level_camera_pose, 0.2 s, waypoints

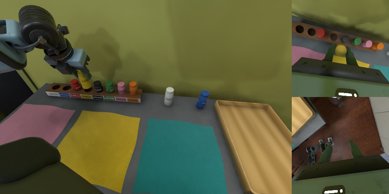R 490 264 -94, 0 100 0, 88 0 -48, 54. L -238 281 420, 5 91 42, 99 0 -10, 33. Base. Head 29 43. Camera 423, 0 68 73, 100 0 0
R622566226500600500588500452054 L441570355505591542599500490033 B500500500 E500500

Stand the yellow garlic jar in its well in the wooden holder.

L434571360504591542599500490027
